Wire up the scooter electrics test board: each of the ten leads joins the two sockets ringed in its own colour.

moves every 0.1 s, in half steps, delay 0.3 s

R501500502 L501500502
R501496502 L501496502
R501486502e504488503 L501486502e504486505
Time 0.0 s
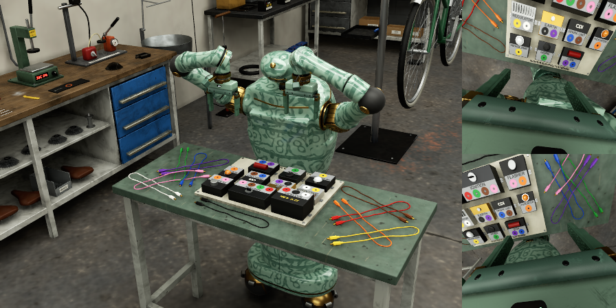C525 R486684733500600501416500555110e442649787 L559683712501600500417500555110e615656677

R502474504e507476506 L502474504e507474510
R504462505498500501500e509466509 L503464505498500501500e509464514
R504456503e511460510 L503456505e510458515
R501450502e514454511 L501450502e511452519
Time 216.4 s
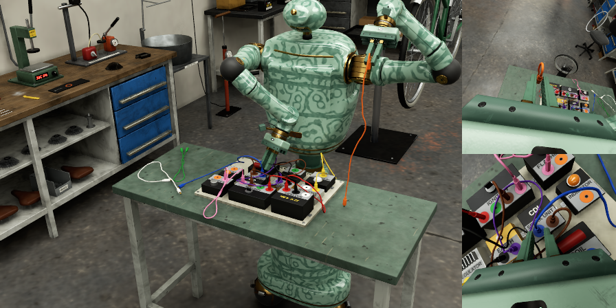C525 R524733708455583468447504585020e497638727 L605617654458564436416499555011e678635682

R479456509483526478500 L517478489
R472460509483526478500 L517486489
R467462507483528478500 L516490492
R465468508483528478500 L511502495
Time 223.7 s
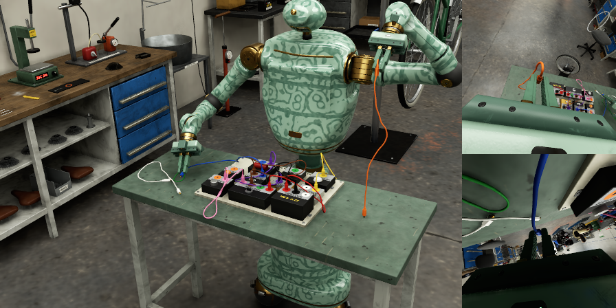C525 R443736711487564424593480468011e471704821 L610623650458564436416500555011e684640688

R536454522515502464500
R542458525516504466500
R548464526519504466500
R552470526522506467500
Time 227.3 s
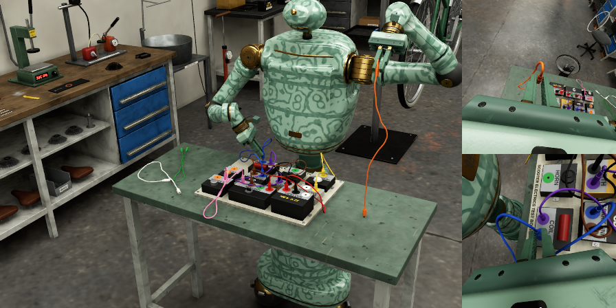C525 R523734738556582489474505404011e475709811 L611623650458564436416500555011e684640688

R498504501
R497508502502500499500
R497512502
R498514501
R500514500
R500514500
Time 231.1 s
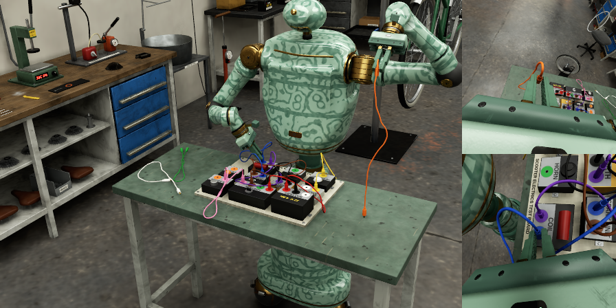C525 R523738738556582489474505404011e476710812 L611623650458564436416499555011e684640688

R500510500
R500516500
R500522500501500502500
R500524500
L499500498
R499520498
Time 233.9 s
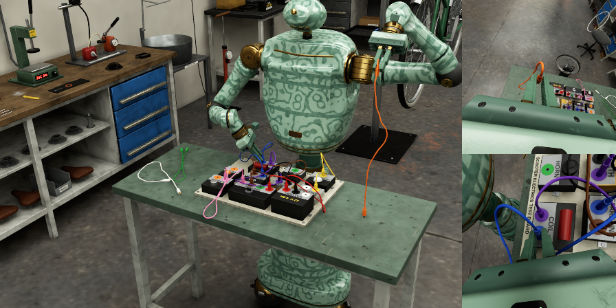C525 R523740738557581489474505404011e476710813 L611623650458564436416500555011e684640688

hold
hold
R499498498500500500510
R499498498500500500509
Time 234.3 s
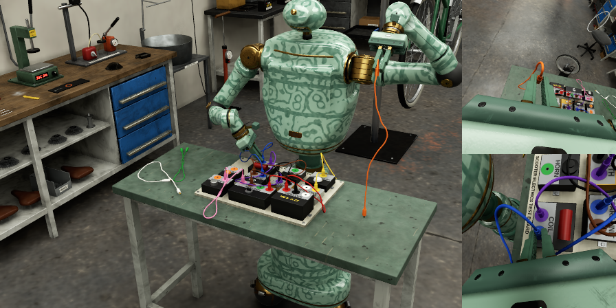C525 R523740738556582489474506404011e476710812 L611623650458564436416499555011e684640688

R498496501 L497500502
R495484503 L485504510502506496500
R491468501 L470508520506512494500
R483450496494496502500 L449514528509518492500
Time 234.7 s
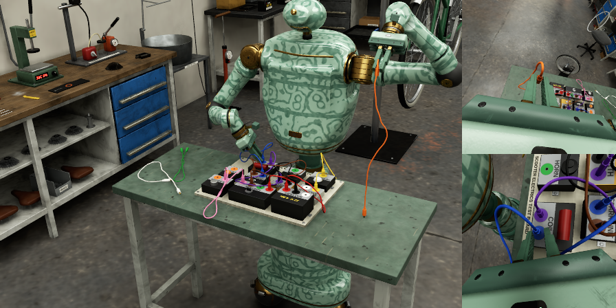C525 R523740738556582490474506404020e476710812 L611623650458564436416499555011e684640688

R478436493488490503520 L432522535512524490500
R475430490480484506500e472478482 L420530538513528487500
R471428485474480507500 L412536538514532489500
R470430484470478510500 L411542536514534489500
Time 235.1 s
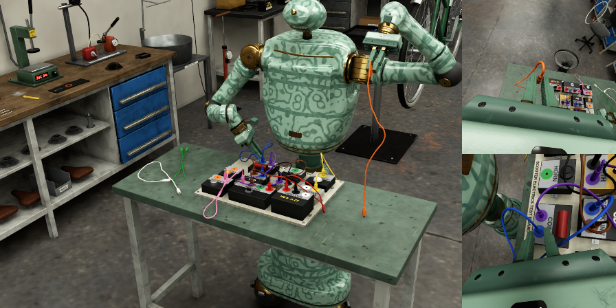C525 R521734737556582489475504403020e473708811 L604625654456568442421500561011e681638684

R471432481472476511500 L412546533513536491500
R470434479472478511500 L412548533512538492500
R467432478472478511500 L414552532513538494500
R466434477472478511500 L418554532511536495500
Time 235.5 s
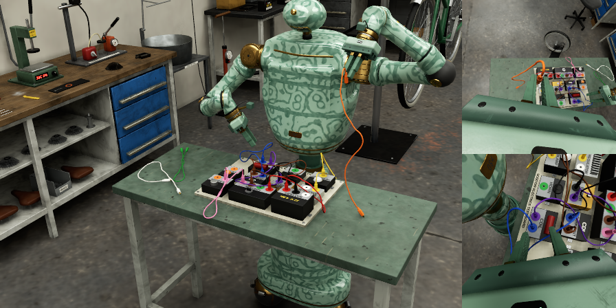C525 R515719734553583481488485402040e466703807 L587633661452577459436500577011e670634674

R465436475473478513500 L421556532509536499500
R464438473473478513500 L422558534509538499500
R461438473472478516500 L424560533507538500500
R457440473472478516500e479468483 L426562533506538501500
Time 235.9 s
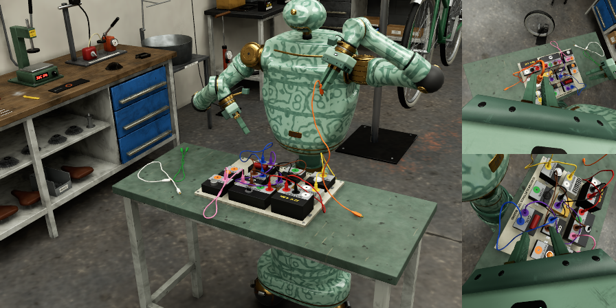C525 R508704729550582472507465407040e459695803 L568644669448583481459495591011e657637666

R455442472474476515500 L429566537507538503500
R453446471474478515500 L431568537505538504500e435568488
R449446469473478517500 L431570537503538505500e432572494
R444450469473478517500 L433572541503538505500e436574501
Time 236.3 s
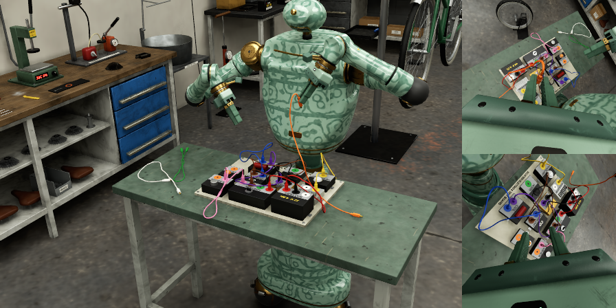C525 R499691723546581464526449418040e454688799 L552657676446584501486490598011e643645660

R441456467473478517500 L437572543502538506500
R436466468474478519500 L440574544503536508500
R433474467475478521500 L441576545501536509500
R429486467475480521500 L444578546501536509500
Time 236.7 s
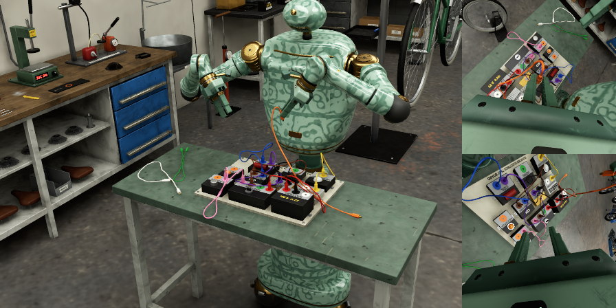C525 R488680717543579456546439436040e450680797 L537672685447582520515486598011e629660658

R427500471474480519500 L445578548499538510500
R427516476475480521500 L448578548499538510500
R429532479475480521500 L449580550500536512500e448570545
R437544484476478522500 L450582552499536513500e450568552
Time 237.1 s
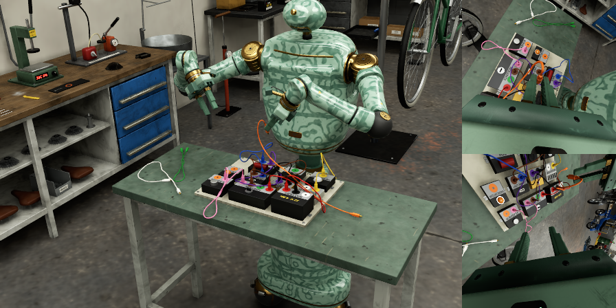C525 R474675710540576449564437456040e448674796 L525688695450579536542485590011e617675662

R444554487476480522500 L451582553499536513500e450558552
R449560490476480522500 L453580552499534513500e451550553
R453566494477480524500 L453580552499534513500
R459570496476480525500 L453578552500534514500
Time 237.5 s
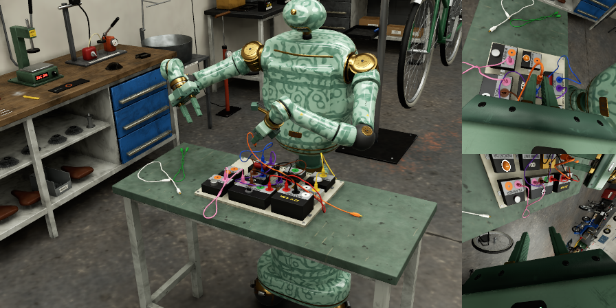C525 R458681705538572442578442479040e448675800 L514705706456575550566489574011e605689671

R463574498476482525500e519536519 L455574548499530513500
R468574499479482526500e520536516 L461560539499520510500
R471576500479482526500e520534513 L466548532499510506500
R476576499479482526500 L474534519499504503500
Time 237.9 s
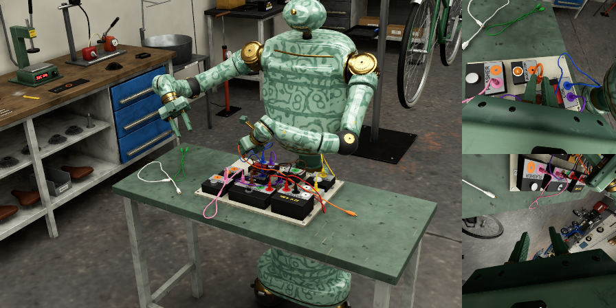C525 R448695704535568436589454501040e450681804 L504722718464570561584496554011e594698683

R478578500477482527500 L483522511
R481580500478484529500 L492512505
R484578501480484527500 L497504502
R488572500484486523500 L498500501
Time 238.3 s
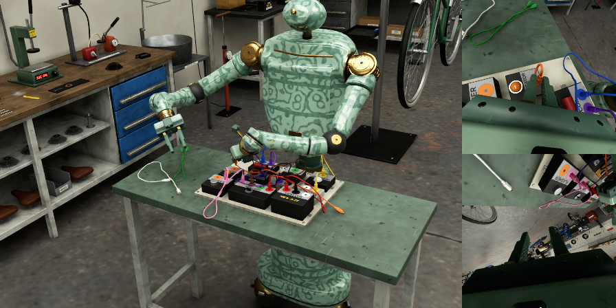C525 R442712704533563430594473519040e454688807 L496732725467569565589500545011e586701691

R493564500488490518500
R496548500493496512500
R498530501
R501516502
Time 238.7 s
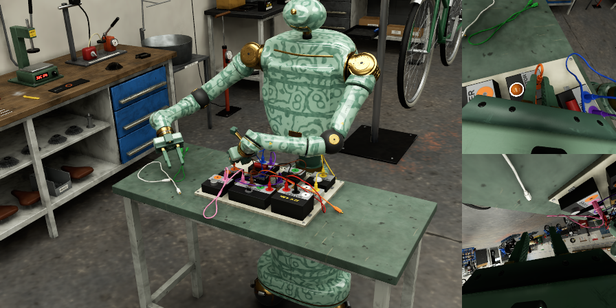C525 R438728704530558425594494534040e459695807 L495734726467569565589500545011e585701693

R500506500
R500502500 L500500500
hold
hold
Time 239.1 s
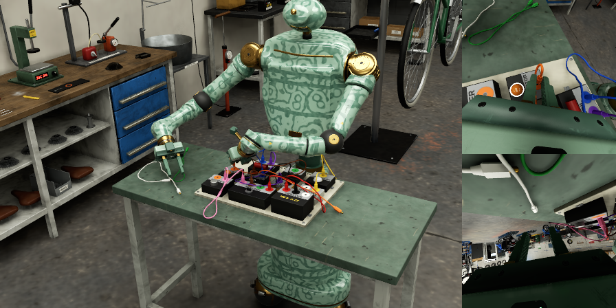C525 R438736704529557423593500536040e461697806 L495734726467569565589500545011e585701693

hold
R502510489500500500482 L501502502
R507524478 L501506502
R508538476 L503512501
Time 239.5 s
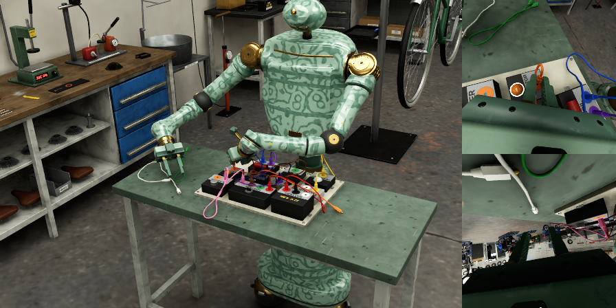C525 R438737704529557423593500536040e461698806 L495734726467569565589500545011e585701693

R507546481 L502514499
R502542489 L500516500
R501538494 L500514500
R501530497 L501514502
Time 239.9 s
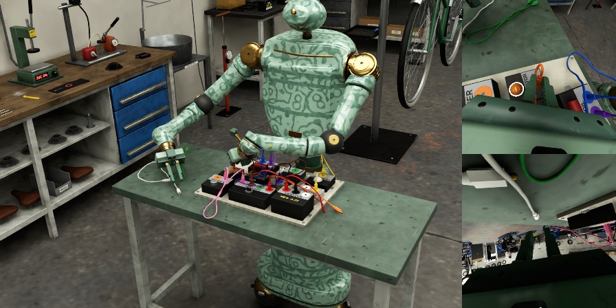C525 R439743700529557424593500536022e463699802 L495736726467569565589500545011e585701693

R499518498
R500508500
hold
hold
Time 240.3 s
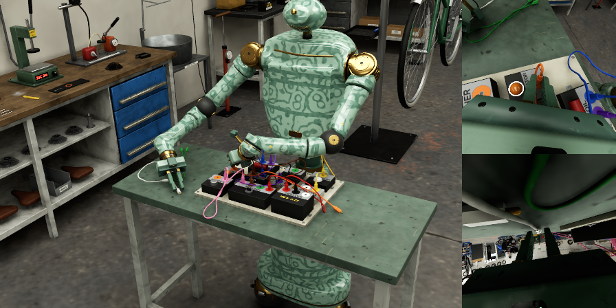C525 R440750699529557423593500536022e465702797 L495737726467568565589500545011e585702694

R498500501500500500478
hold
hold
hold
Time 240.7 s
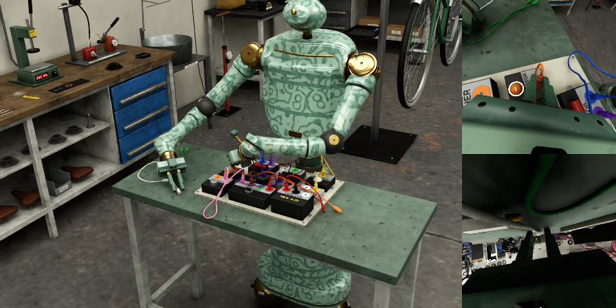C525 R440751699529557423593500536022e465702797 L495737726467568565589500545011e585702694

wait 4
R500482500 L503514501
R501462502e494496513 L503520501
R502442506500494507500e487490525 L503522501
R504426509497490514500 L501524502
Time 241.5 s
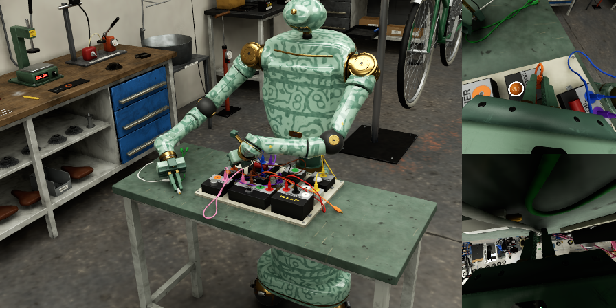C525 R440751699529557423593500536011e465702797 L495737726467568565589500545011e585702694

R505408516495486522500
R510398522495484525500 L501520502
R511394528495482525500
R511394531496482527500
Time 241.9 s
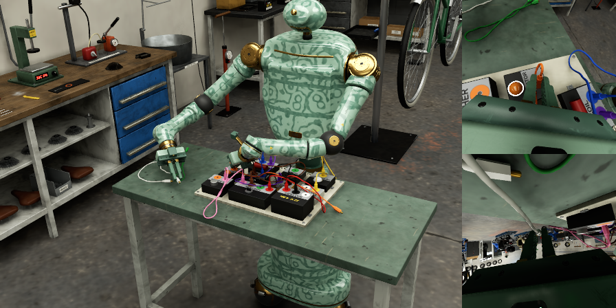C525 R440737700528559424591507540011e462699802 L495738726466567566589500545011e585703694

R512396533494482528500 L503514501
R513396535493482526500e480452539 L501508502
R514396536493482526500e482450535 L501502502
R516396540496482527500e482442535 L501500502
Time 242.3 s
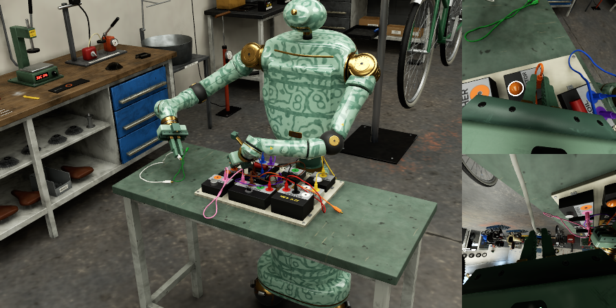C525 R442714706525562425582527550011e456690812 L495738726466567566589501545011e585703694

R514398541496482527500
R514396541494482528500 L501498502
R514394541494482528500
R514396541494482528500
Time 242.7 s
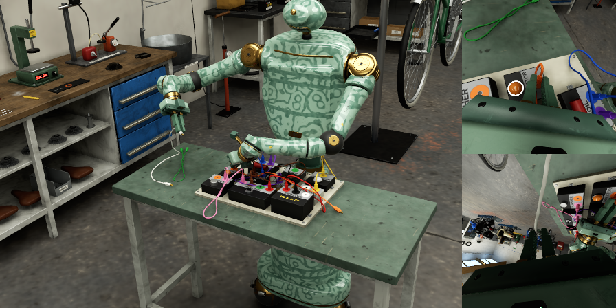C525 R445692714522563426568544558011e452678821 L495738726467568565589500545011e585703694

R516396540494482528500
R516394540494482528500
R513394539496482527500e495456508
R512394537496482527500
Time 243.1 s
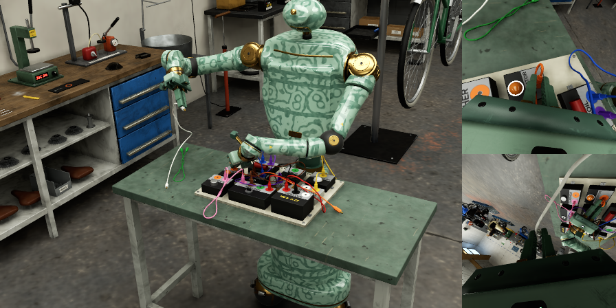C525 R448670722518565426549559564011e449664828 L495738726467569565589500545011e585702694

R512394533494482528500
R511394531494482528500
R511394528494484528500
R510390527494484528500
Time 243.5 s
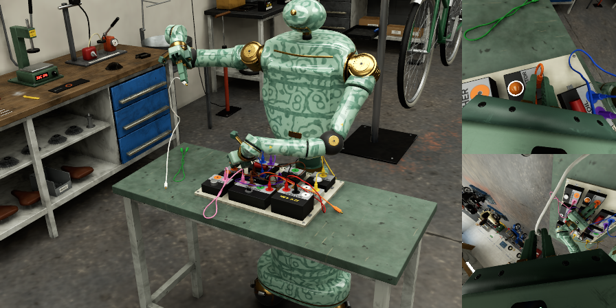C525 R450647730515565426528569566011e448654830 L495738726467569565589500545011e585703694

R507394522494484528500
R506398517495484525500
R506410513496490517500
R505420511498496508500
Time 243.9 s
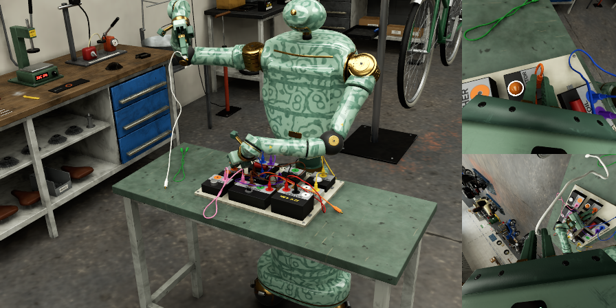C525 R452624736511565425504575566011e445648822 L495738726467569565589500545011e585703694

R503432508
R503442505
R502458503
R501472502
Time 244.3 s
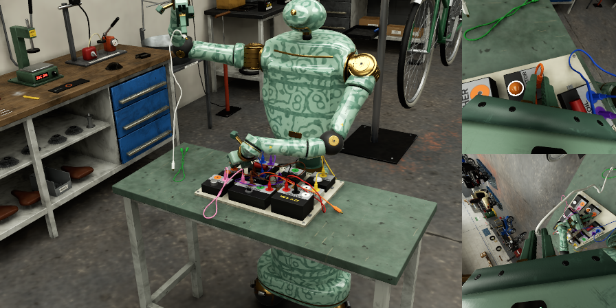C525 R453606738509565424492576564011e444637812 L495738726467569565589500545011e585703694

R501496502
R501522502
R501552502
R503568501
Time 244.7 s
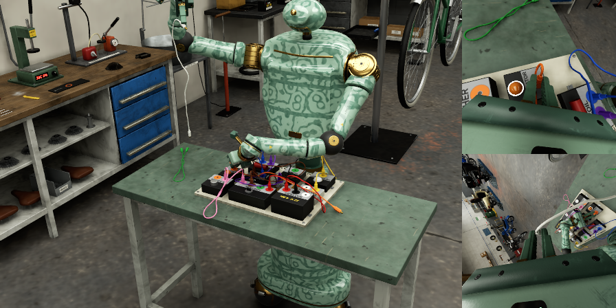C525 R453598738509565424492576564011e445629808 L495738726467569565589500545011e585703694

R503566501
R501552502e500538526 Le500498500
R501530502
hold
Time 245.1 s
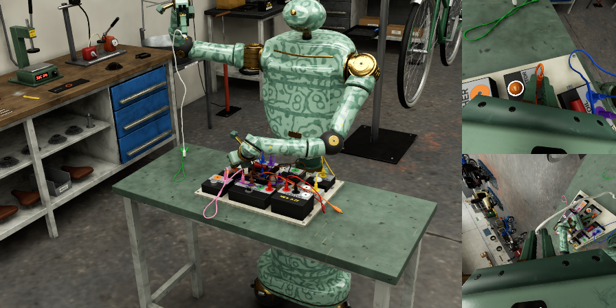C525 R453610738509564424492577564011e444637813 L495738726467569565589500545011e585703694

hold
hold
hold
hold
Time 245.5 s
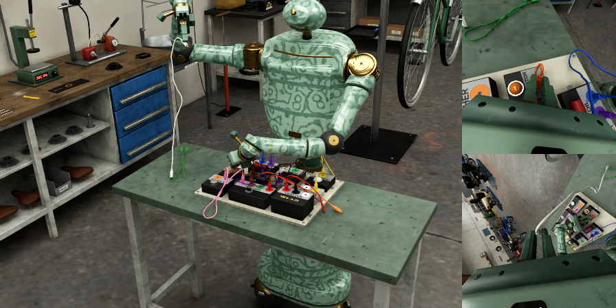C525 R453615738509565424492576564011e444642817 L495738726467569565589500545011e585702694

hold
hold
hold
hold
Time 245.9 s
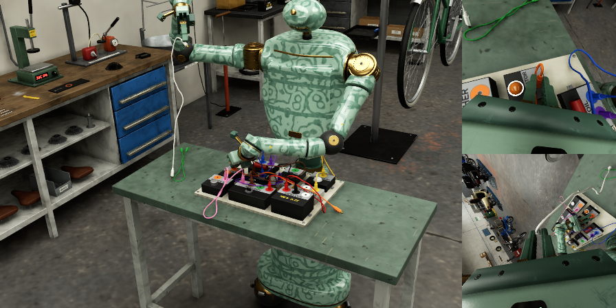C525 R453615738509565424492576564011e444642817 L495738726467569565589500545011e585702694

hold
hold
hold
hold
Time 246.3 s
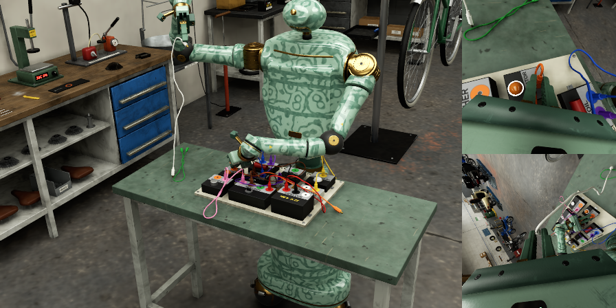C525 R453615738509565424492576564011e444642817 L495738726467569565589500545011e585702694

hold
hold
hold
L501504502
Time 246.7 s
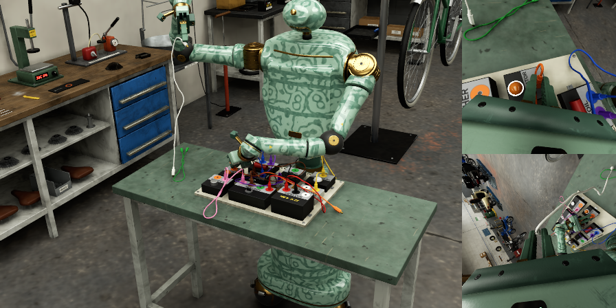C525 R453615738509565424492576564011e444642817 L495738726467569565589500545011e585702694

L501510502
L501518502
L502524499
L502526499
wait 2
